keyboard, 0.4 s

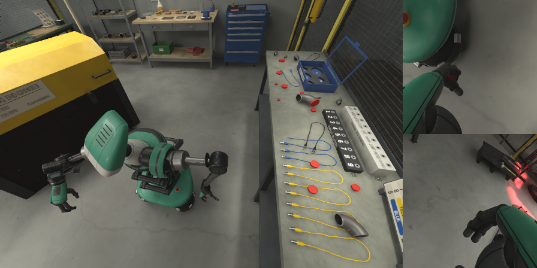R -730 830 286, 1 100 0, 12 -1 -99, 42, tips 15 18 124, 23 75 125, 6 75 125, -10 40 66, -22 39 59. L -6 1253 436, 49 79 -37, 65 -61 -45, 96, tips 15 37 106, 22 -130 107, 4 -103 125, -13 -131 104, -28 -70 109. Base. Camera 1647, -5 75 66, 100 7 0

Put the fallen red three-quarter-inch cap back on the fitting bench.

L> d71 r98 w45 i2 q19 j2
